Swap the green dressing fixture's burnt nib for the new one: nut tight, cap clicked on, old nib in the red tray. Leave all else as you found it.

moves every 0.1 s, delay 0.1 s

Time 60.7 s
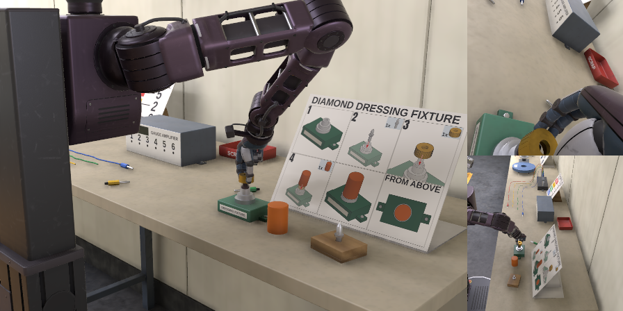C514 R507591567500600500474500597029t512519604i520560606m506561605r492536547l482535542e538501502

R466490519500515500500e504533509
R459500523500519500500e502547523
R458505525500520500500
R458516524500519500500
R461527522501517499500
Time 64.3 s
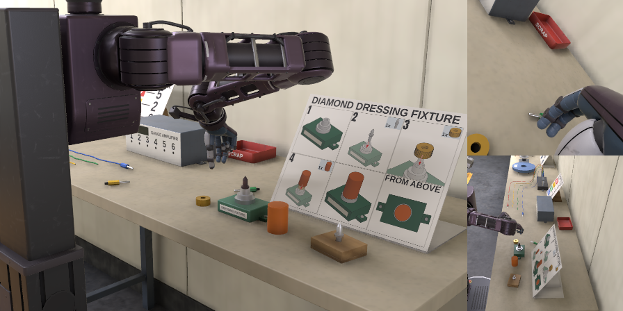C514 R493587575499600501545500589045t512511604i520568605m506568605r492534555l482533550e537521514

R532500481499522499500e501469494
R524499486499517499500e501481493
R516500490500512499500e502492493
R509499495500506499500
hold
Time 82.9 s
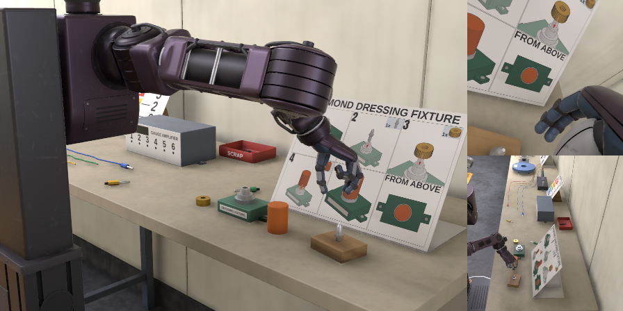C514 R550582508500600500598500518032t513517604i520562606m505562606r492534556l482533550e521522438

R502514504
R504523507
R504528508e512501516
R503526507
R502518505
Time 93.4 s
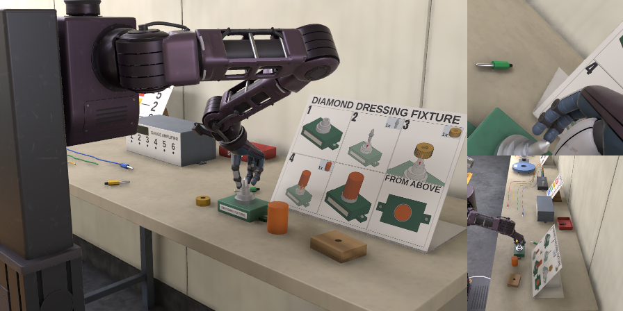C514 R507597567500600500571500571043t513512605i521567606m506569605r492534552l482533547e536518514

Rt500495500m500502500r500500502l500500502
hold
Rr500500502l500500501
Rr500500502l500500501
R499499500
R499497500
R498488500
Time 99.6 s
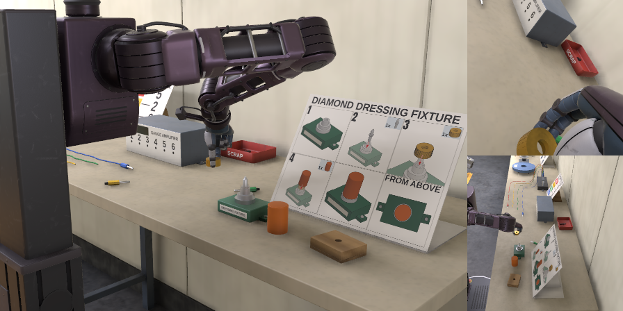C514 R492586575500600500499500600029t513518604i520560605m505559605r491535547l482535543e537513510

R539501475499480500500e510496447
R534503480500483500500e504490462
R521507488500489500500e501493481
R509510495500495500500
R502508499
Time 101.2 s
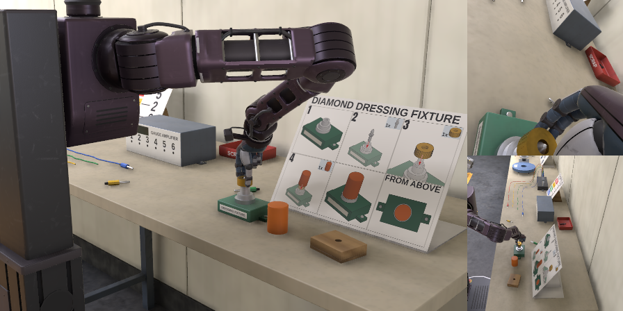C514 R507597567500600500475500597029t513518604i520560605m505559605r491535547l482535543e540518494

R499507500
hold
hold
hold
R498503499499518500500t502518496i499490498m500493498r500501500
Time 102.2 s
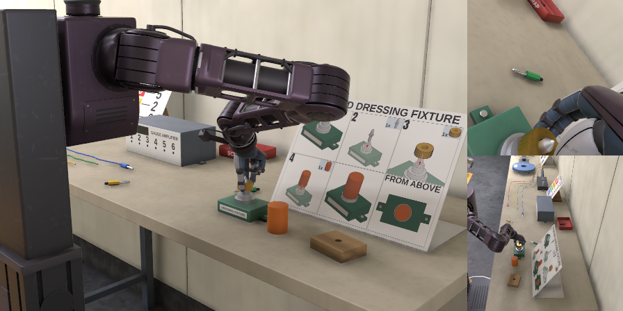C514 R507599567499600500552500586028t512519605i520560606m505560605r491536547l482535543e538536497

R496501501499538500500t504516496i498489497m500492498e491455567
R497500500499542500500
R500499500499549499500t506515497i499490498e461436584
R500499499499554498500t506516496i499489497m500491497e456453570
R500499499499557498500t506517495m500491497e460473551
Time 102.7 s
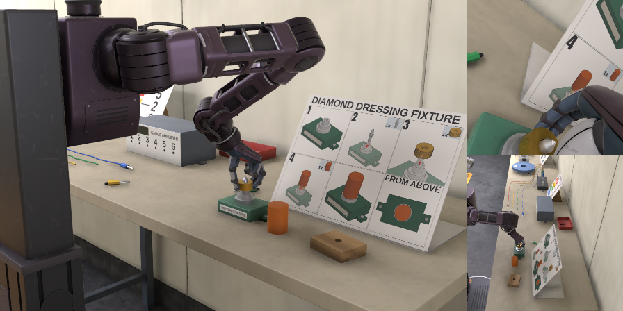C514 R507599567499600500597501523029t512519605i520560605m505560605r491536547l482535543e526511533

R500499500499560499500t505518495e469488535
R499499500499560500500e473492527
R499499500499559500500e477492521
R499499500500559499500
R499499500500559499500e500510502
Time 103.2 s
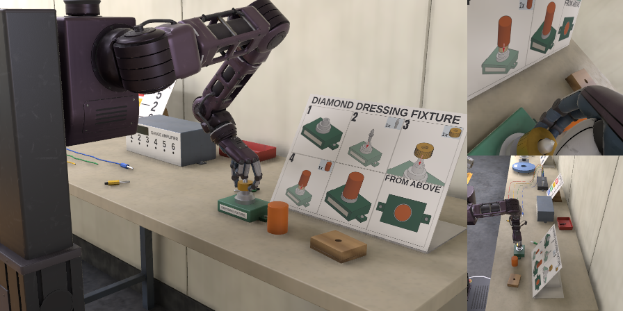C514 R507599567500600500569500428029t513518605i520560605m506559605r491536547l482535543e514507545

R500499500500559500500e505512498
R500499500500559500500e508509494
R500499500500559500500
R500499500500559500500
R500499499500559500500
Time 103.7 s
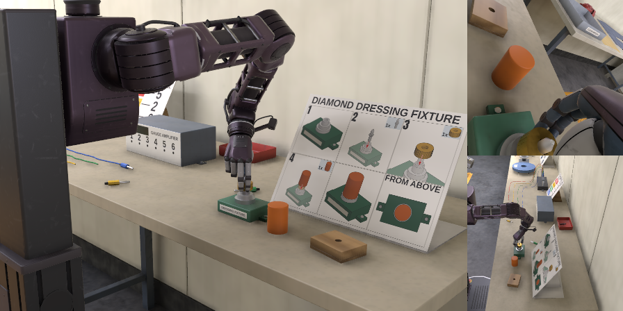C514 R507599567500600501473500404029t513518605i520560605m506559605r491536547l482535543e520513541

R500499499500559500500
R500499499500559500500
R500499499500559500500e527506460
R500499498500559501500e529511450
R500499498500559501500e527514445
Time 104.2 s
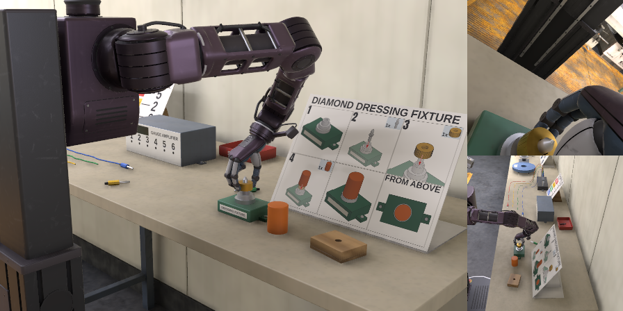C514 R507599567501600500403501474029t513518605i520559605m506559605r491536547l482535543e532517523

R499499498500559500500
R499499498500557500500e514496456
R499499498500553500500e510495462
R499498499501539501500
R499498499501519501500
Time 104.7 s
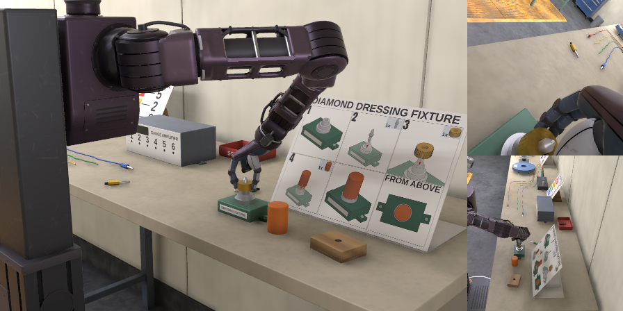C514 R507599567500600500420500560029t512518604i520560605m506560605r491536547l482535543e539516503

hold
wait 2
R498499498t502509498i499495499m500496499
Rt500499500i500501500m500501500
Rt500498500i500502500m500502500
Rt500496500i500504500m500504500
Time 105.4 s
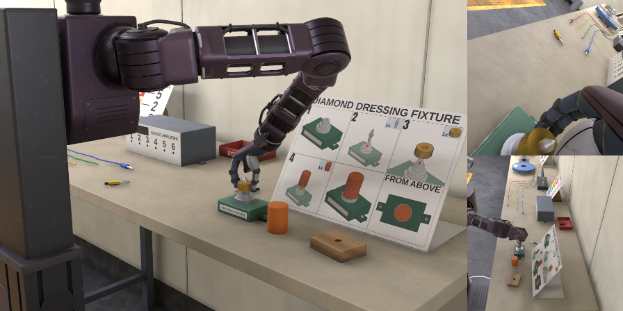C514 R507599567500600500423500564031t512517604i520561605m505561605r491536547l482535543e539515503

Rt501493500i500506500m500506500r500499502l500499502
Rt501494500m500506500r500498503l500499503
Rt500497500i500503500m500504500r500498506l501498505
R499499501m500501500l500499503
R499499501500488500500l500500502
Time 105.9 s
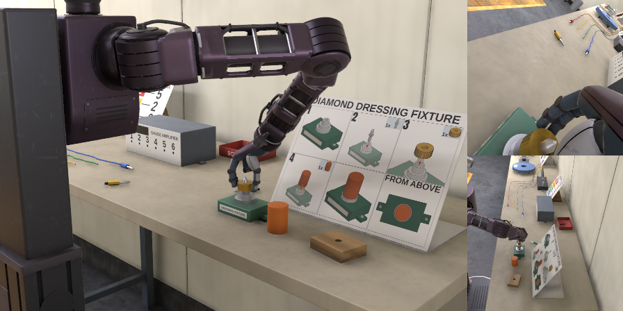C514 R507599566500600500423500564044t513511604i520567605m506568605r491534551l482533547e539515503

R499500500500469500500r500500502l500500501
R499500500500454500500r500500502l500500501
R499500501500446500500l500500501
R498500501500443500500l500500501
R497499500500441500500r500500501
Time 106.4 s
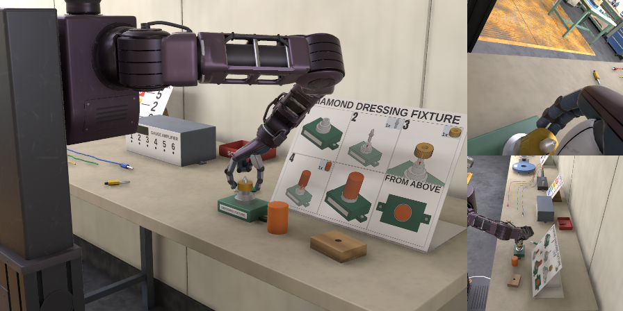C514 R507599567500600501400500502044t512511604i520567605m506568605r491534555l481533548e536524514

R498499500500442500500l501500501e478491550
R498499500499441499500e473481553
R499499501500441498500
R499499501500442499500l500499501e468476542
R500499500500442499500e467473538
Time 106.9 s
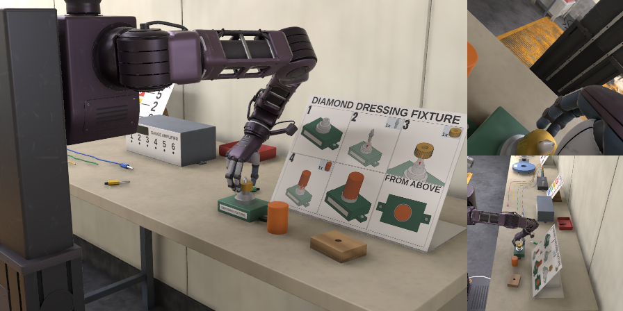C514 R507599567499600501447500415044t512511604i520567605m506568605r491534555l482533550e523517537

R500499500500441499500
R499499499500441499500
R499500499500442499500e483484513
R500499500500442499500
R499499500500443499500
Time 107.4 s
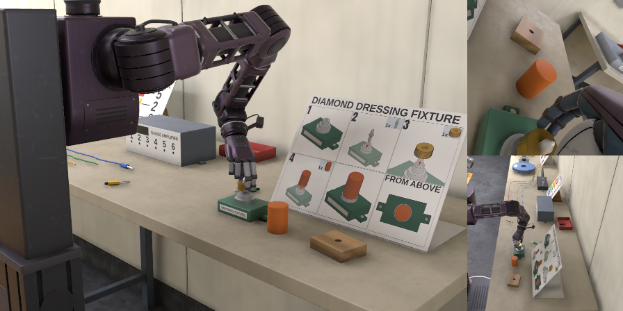C514 R507599567499600500547500412044t512511604i520567605m506568605r491534555l482532550e513507546

R499499500500442499500
R499500500500442500500e500486496
R499500500500443500500e510493489
R499500499500443500500e523502479
R499500499500442500500e539512464
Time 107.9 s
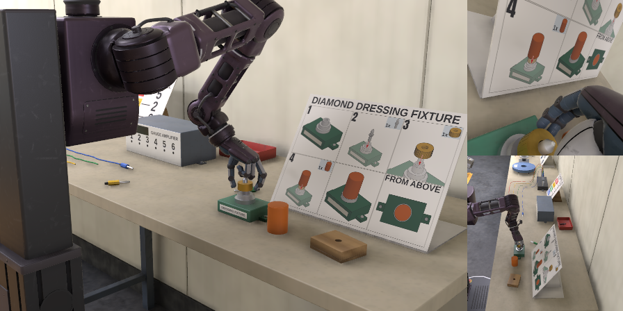C514 R507599567500600499600500496044t512511604i520567605m506568605r491534555l482532550e516502542

R499500500501443501500e542514455
R500500500501443501500e540512448
R499500500501442500500e537512441
R499499500501442500500e534515433
R500500500501443500500e526515436
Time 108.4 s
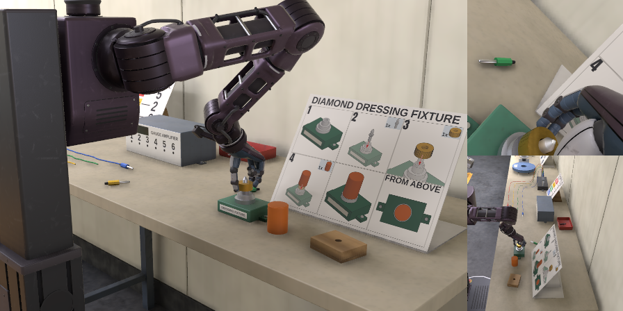C514 R506599567500600499555501584044t512511604i520567605m505568605r491534555l482532550e534508516

R502500500501444501500e516506450
R502500501500448501500e506496474
R501499502501463501500
R500499502501483501500
hold
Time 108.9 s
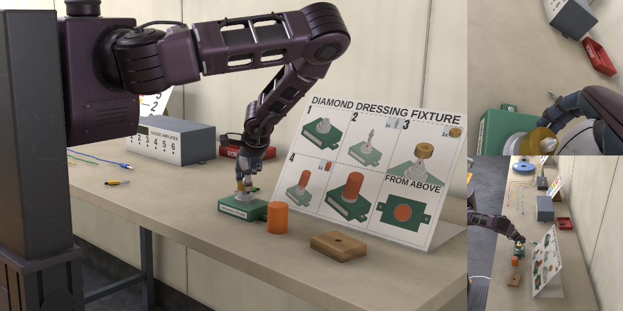C514 R507599567500600500475500597044t512511604i520567605m505568605r491534555l482532550e538508504

hold
hold
hold
Rt500505500i500495500m500495500
hold
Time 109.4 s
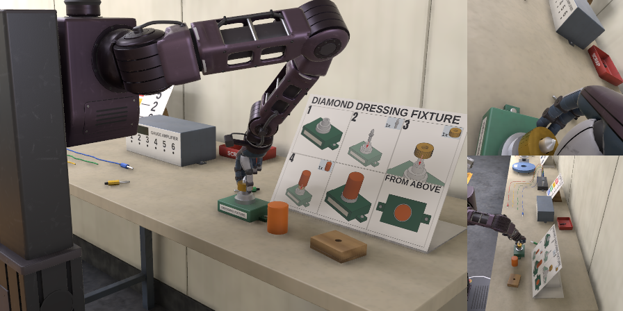C514 R507599566500600500474500597042t512512604i520566605m505567605r491534555l482532550e538508504

Rt500505500i500495500m500495500
Rt500504500i500495500m500495500
Rt500504500i500495500m500495500
Rt500504500i499500500m499500500
Rt501504499i499498499m500498499
Rt501511498i499495499m500495498r500500498l501501498
Rt502517496i499490498m500491497
Rr500500497
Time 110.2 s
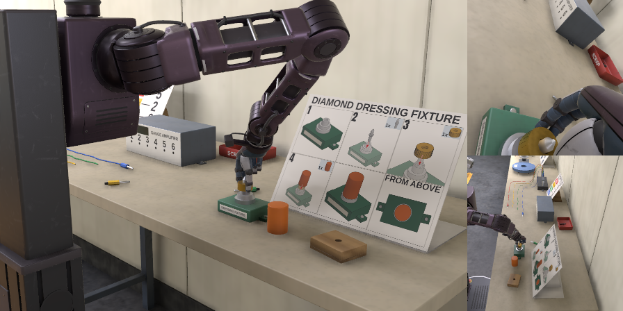C514 R507599567500600500474500597029t512519604i520561605m505561605r492534554l482533548e538508504

Rt502517496i499489498m500490498l500500498
Rt502514496i499491498m500492498r500500498
Rt501512498i499493499m500493499r500500498l500500498
Rr500500498l501500498
R498499500500504500500r500500498
R498500501500521500500r500500498l500501498e507527481
R498500500500539500500e509549473
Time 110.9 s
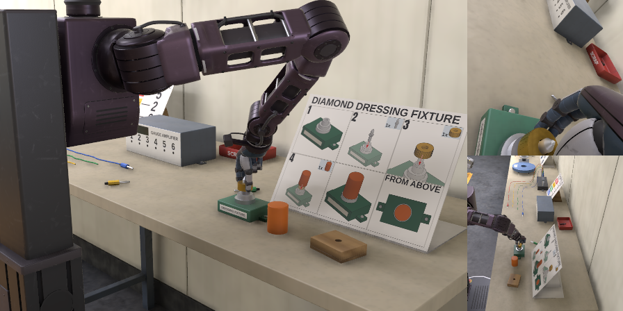C514 R507599567500600500485500599030t511517605i520559605m505559606r492534550l482534545e539511502

R500500498500551499500t503516496m500495498r500501498l500500498
R500500499500555499500t504516496m499494497l500501498
R499500500500553499500i499492498m499492497e494527526
R498500500500548500500t503516496i499490498m499491497r500501499e490505542
R497500501500546500500t502517495e482470565
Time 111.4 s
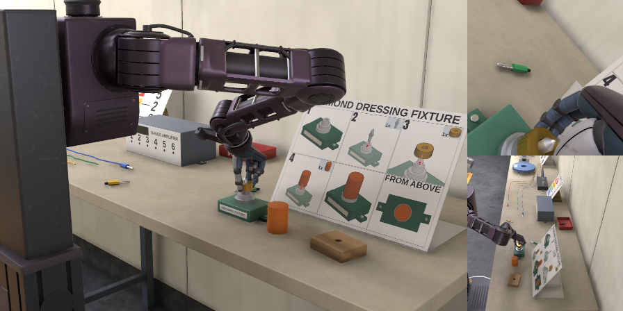C514 R507599567499600500567501574029t512519604i520561605m505560605r492535548l482535543e538528507

R498500501500549499500
R500499500499553498500r500501499e456448578
R500498500499557498500e456465560
R500498500499559499500e467482539
R500499499500559500500e472490529
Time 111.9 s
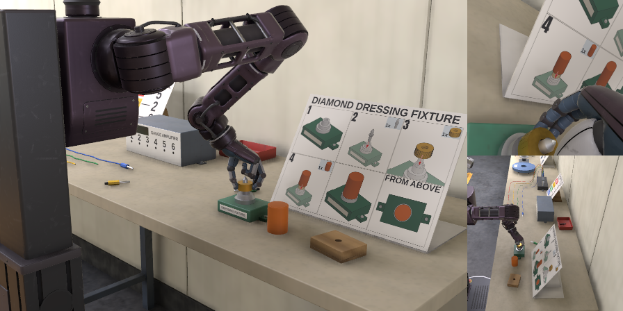C514 R507599567499600500599501490029t512518604i520560606m505560605r492536547l482535543e521509539

R500499499500559500500e475490523
R499499500499559499500e480493517
R499499500499559499500
R499499500500558500500e505512498
R500499500501559500500
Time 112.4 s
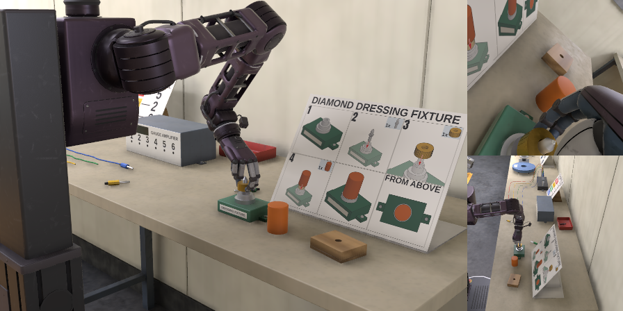C514 R507599567500600500541500409029t512518604i520559606m505559605r492536547l482535543e514509545

R499499500500558500500e513511489
R499499499500558500500
R499499499500558500500
R499499499500559500500
R499499499500559500500
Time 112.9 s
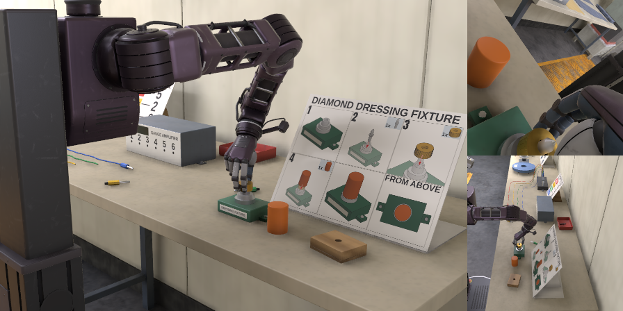C514 R507599567500600500442500418029t512518604i520559606m505559605r492536547l482535543e523515537

R499499499500558500500e526504463
R499499499500558500500t504519496e529511453
R499499499500557500500e527511448
R499499498500558499500e523507446
R499500499501557499500
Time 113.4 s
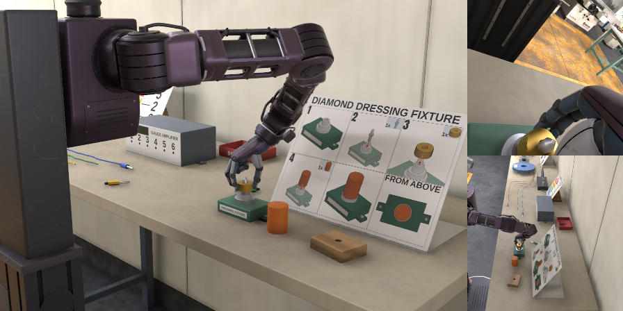C514 R507599567500600499400500508029t511518604i520559606m504560605r492536547l482535543e536518514

R499500499501554500500e511493461
R499499499501544500500e507494470
R498499499501526500500
hold
hold
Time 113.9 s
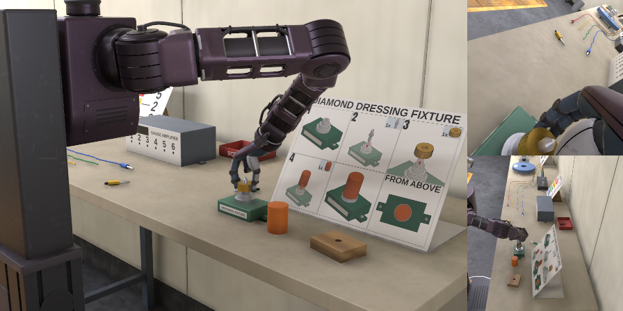C514 R507599567500600500424500565029t512519604i520560606m505560605r492536547l482535543e539516503

hold
Rt503511497i499493498m500494498
R498499499500500500500t501503500i500498500m500499500
Rt500498500i500502500m500502500
Rt500497500i500504500m500504500
Rt500494500i500507500m500507500r500500501l500500501
Rt501494500m500507500r500499504l500499503
Rt501496500m501503500r500499503
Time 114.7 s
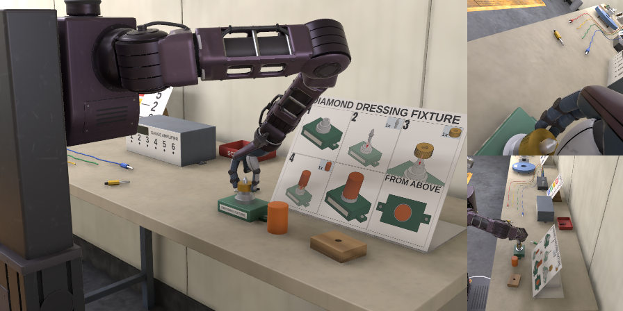C514 R507599566500600500424500564039t511514605i520565606m504566605r492536547l482535543e539516502

Rr500498505l501498505
R499500500500494500500i499500500r500500503l500500503
R499500500500477500500r500500503
R499500500500460500500r500500502l500500501
R499500501500448500500l500500501
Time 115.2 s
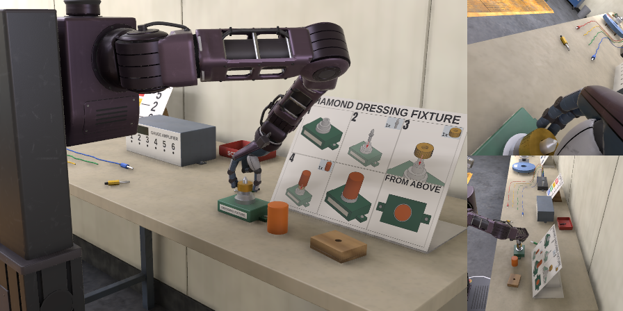C514 R507599566500600500412500547044t512511605i520568606m505567605r492535553l482534548e538521505

R498500501500443500500r500500501l501499502
R498499501500442500500r500500501
R498499500500441500500e480496548
R498499500500442499500e476484551
R498499501500442499500
